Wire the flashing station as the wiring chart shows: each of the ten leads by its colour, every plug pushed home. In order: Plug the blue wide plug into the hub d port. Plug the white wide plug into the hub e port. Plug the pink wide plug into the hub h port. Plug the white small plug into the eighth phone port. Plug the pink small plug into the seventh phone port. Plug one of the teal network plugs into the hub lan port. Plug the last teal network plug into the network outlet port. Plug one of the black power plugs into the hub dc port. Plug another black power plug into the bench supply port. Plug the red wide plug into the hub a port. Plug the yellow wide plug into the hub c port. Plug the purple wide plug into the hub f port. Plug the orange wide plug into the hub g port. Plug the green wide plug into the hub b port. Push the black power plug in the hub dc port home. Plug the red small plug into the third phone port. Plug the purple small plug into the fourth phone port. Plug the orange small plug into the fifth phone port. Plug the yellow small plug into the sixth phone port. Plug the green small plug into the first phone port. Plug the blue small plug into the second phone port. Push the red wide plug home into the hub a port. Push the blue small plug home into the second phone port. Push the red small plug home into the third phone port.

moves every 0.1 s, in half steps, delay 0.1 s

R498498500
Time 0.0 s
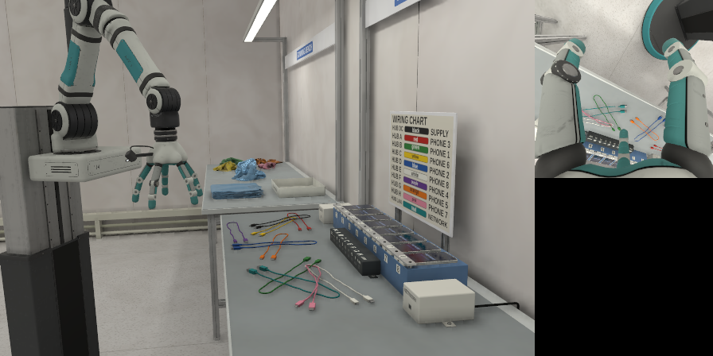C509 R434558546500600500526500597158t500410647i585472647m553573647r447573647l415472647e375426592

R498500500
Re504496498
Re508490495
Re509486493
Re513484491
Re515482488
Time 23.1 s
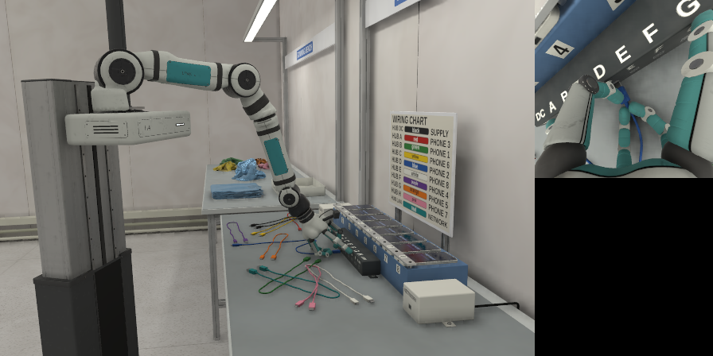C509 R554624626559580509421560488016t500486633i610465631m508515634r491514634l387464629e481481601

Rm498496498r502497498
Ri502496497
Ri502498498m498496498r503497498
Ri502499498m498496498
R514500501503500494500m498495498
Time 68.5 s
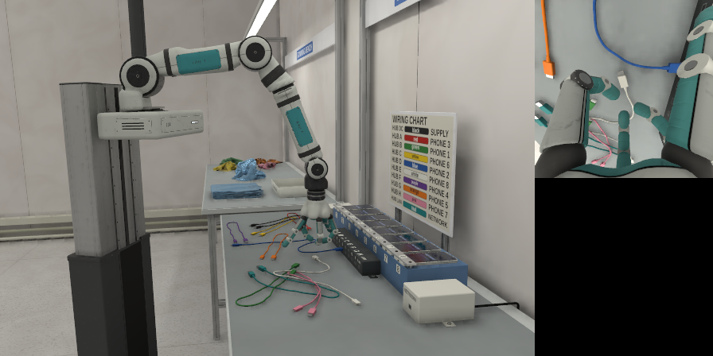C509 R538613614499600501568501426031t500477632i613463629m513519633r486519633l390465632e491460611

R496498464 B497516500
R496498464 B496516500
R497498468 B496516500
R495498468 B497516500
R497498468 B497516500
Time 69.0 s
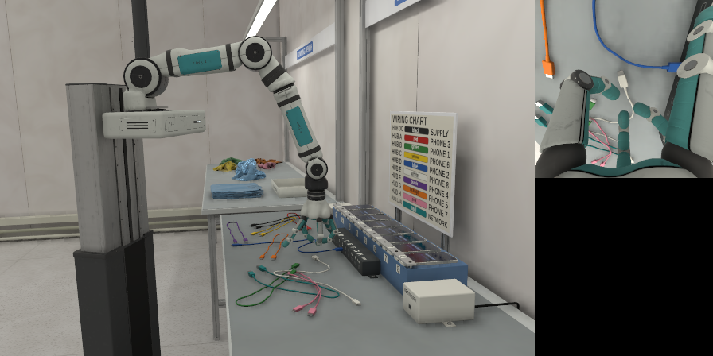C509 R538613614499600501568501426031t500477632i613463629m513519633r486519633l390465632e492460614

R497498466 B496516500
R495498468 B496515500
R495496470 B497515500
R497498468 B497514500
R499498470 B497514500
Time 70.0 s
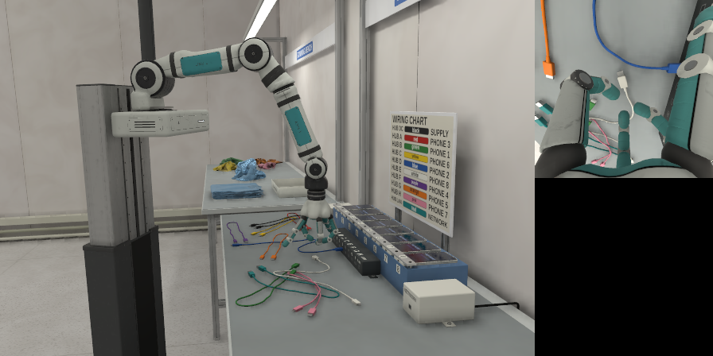C509 R538613614499600501568501426031t500477632i613463629m513519633r486519633l390465632e492460620

R498498478 B498512500
R498498478 B498511500
R498498478 B498510500
R496498478 B498509500
R496498480 B498509500
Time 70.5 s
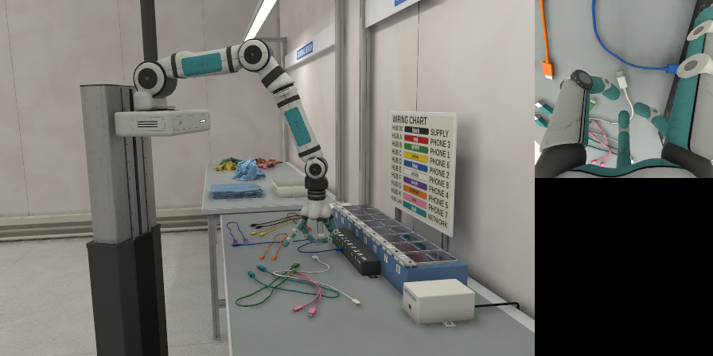C509 R538613614499600501568501426031t500477632i613463629m513519633r486519633l390465632e491460622

R496498482 B498508500
R496498484 B498507500
R497498486 B498507500
R497498486 B499506500
R497498488 B499505500
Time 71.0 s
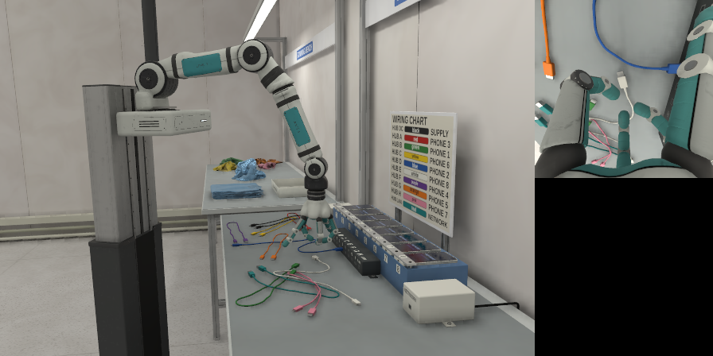C509 R538613614499600501568501426031t500477632i613463629m513519633r486519633l390465632e491461624

R497498488 B499505500
R497498490 B499505500
R497498494 B499503500
R497498494 B499502500
hold
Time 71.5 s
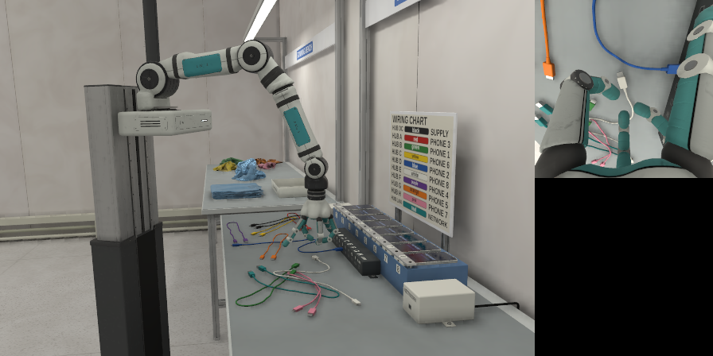C509 R538613614499600501568501426031t500477632i613463629m513519633r486519633l390465632e491461625

R498498496 B500501499
hold
hold
hold
R498498498502500502500
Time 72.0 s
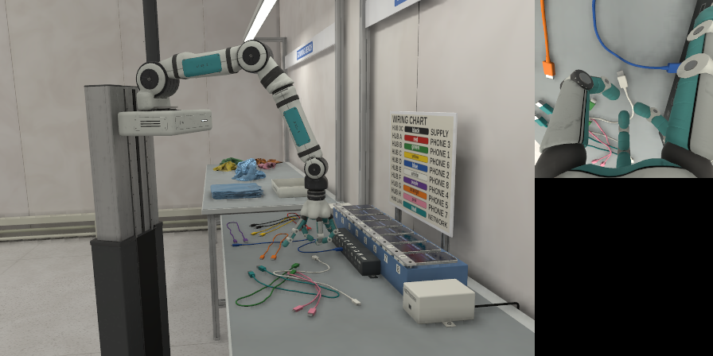C509 R538613614499600501568501426031t500477632i613463629m513519633r486519633l390465632e491461625

R503498492509504507500
R509498485517510514500
R512498483526514522500
R516496482533516525500
R514496483532516523500
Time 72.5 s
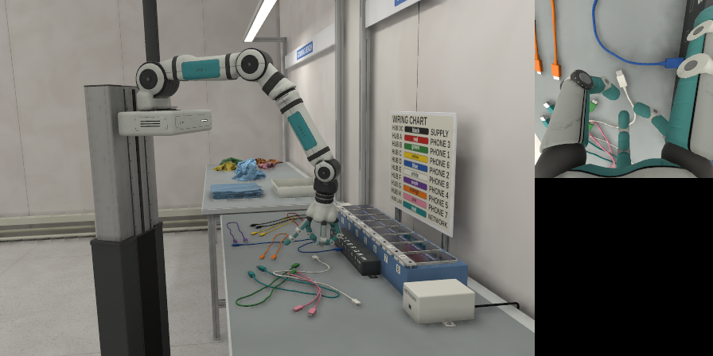C509 R541613611484597520558526423031t500477632i613463629m513519633r486519633l390465632e490472618

R509496487526512516500
R503498494513506509500
hold
hold
hold
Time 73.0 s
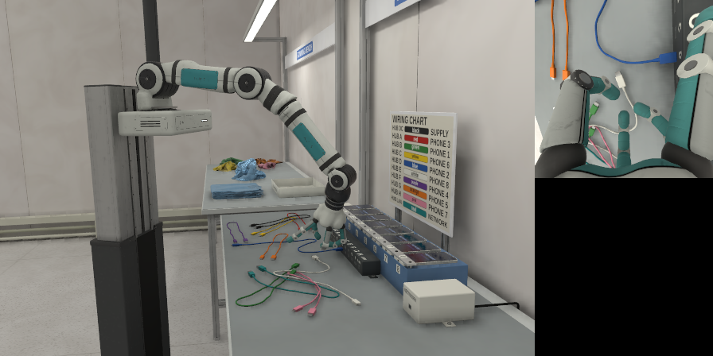C509 R542613610478592532551539423031t500477632i613463629m513519633r486519633l390465632e489482615

R488512505500502498500
R479530512500506500500
R473538517500506500500
R475538516500506498500
R483532510
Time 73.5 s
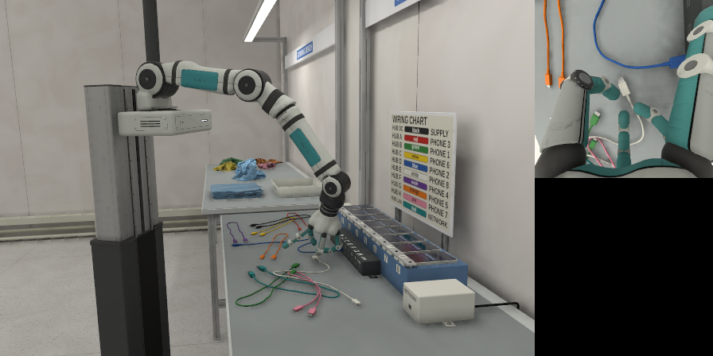C509 R538621613480592533548539421031t500477632i613463629m513519633r486519633l390465632e489484615

R490526503
R496522500
R496520500
R498510500
hold
